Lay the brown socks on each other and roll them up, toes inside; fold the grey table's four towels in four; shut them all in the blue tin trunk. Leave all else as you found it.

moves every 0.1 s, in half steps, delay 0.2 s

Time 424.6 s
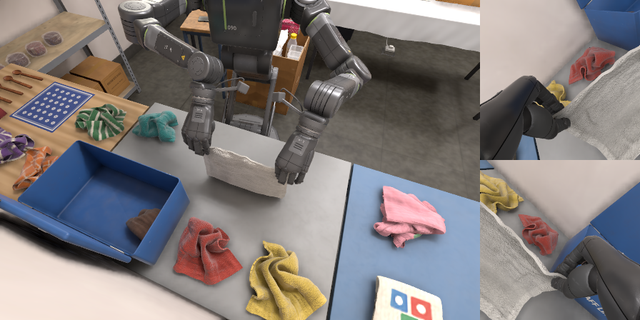C557 R473632349499600492479492403000t513538625i517551626m504551625r488547622l472549609e421581433 L526632327496600493554508584000t516464625i519448626m504450625r488453622l472451609e586612410

R486522478504500499500 L488522476
R488522476504500499500 L488522476503500497500
R489522478504500499500 L488522476503500497500
R489520478504500499500 L489520478503500497500
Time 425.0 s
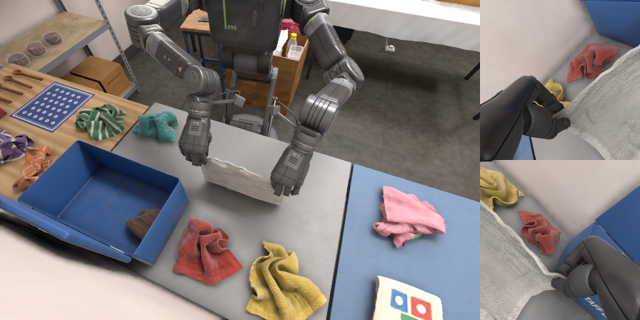C557 R470637343499600497478497402000t513538625i517551626m504551625r488547622l472549609e426585431 L523637321498600497554504584000t516464625i519448626m504450625r488453622l472451609e578611407

R490518482 L490516482503500497500
R491514487502500499500 L492512488
R492508491 L495508491502500499500
R493504495 L498504494
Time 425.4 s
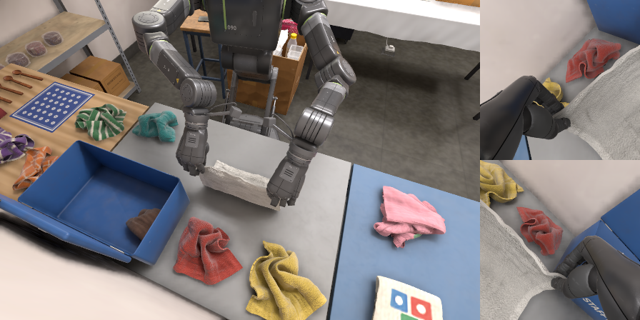C557 R469642338500600499479499402000t513538625i517551626m504551625r488547622l472549609e430588430 L521642317499600499554501584000t516464625i519448626m504450625r488453622l472451609e571609405

R497502500500500500500 L496500498
hold
hold
hold
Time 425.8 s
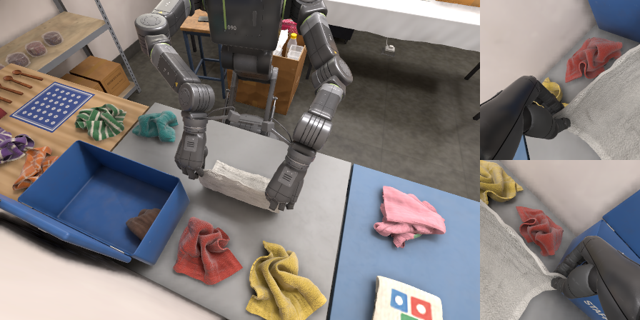C557 R468643337500600500479500402000t513538625i517551626m504551625r488547622l472549609e431589429 L521643316500600500554500584000t516464625i519448626m504450625r488453622l472451609e569609404

hold
hold
R495496504
hold
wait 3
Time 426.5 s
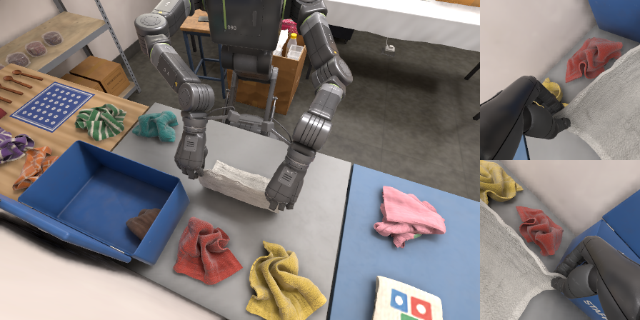C557 R468643337500600500479500402000t513538625i517551626m504551625r488547622l472549609e431589430 L521643316500600500554500584000t516464625i519448626m504450625r488453622l472451609e569609404

R498500504 L501500504500498500500
R500504506498500501500 L502502509498498501500
R501510510496500501500 L505508512496496501500
R502512511494500502500 L506512516494494502500
R502516514493498501500 L507518520493494504500
R503520516491498502500 L508520522493494504500
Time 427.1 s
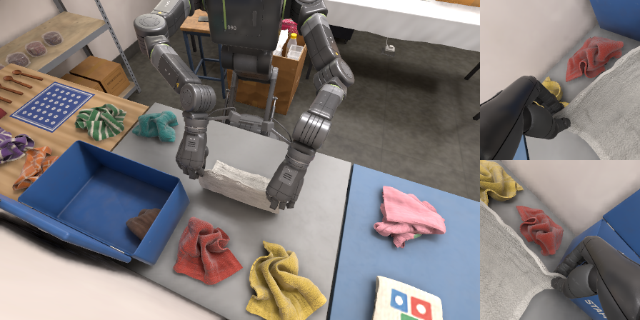C557 R469644338499600498479498402000t513538625i517551626m504551625r488547622l472549609e430590430 L522644317499600498552502586000t516464625i519448626m504450625r488453622l472451609e572611405

R503524519489500502500 L510522523491494505500
R505524522489500502500e483506504 L509522526490494506500e544528520
R507522523489500502500 L509520526490496506500
R507518526487500503500 L511520528490498506500
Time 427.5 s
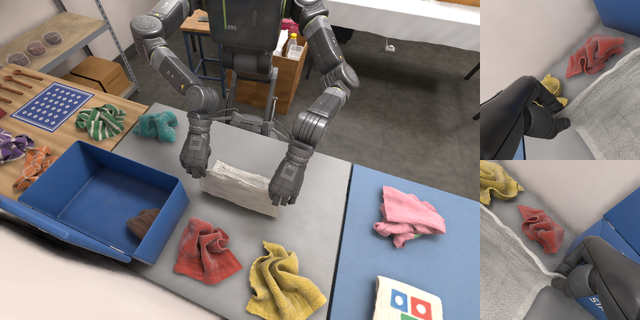C557 R470650341498599490479490403000t513538625i517551626m504551625r488547622l472549609e425592431 L523649321495599491547510587000t516464625i519448626m504449625r488453622l472451609e582618410

R508518528487500503500 L508518528488500508500
R508520530487500503500 L509518529488500508500
R506520529487500503500 L508518528490500506500
R508518528487500503500 L509520526488500505500
